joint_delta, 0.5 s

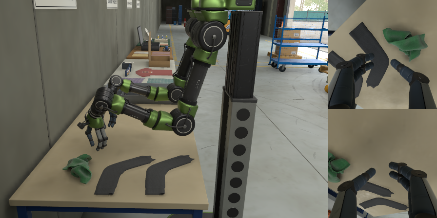R joints -9 12 96 38 -78 134, 560 -52 947, -1 15 -99, -51 -85 -12, 29, tips 0 -24 146, 12 23 147, -12 23 147. L joints 13 9 107 31 -90 134, 547 270 984, -1 0 -100, 76 -64 0, 36, tips 0 27 145, 12 -26 147, -12 -26 146. Torso joints 713. Base. Camera 245 1438 1556, 1 -95 -32, -100 -1 2

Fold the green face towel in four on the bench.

R406546376442680651501t500500500i500501500m500501500 L500500500500500500501t500501501i500499500m500500500 B500500500
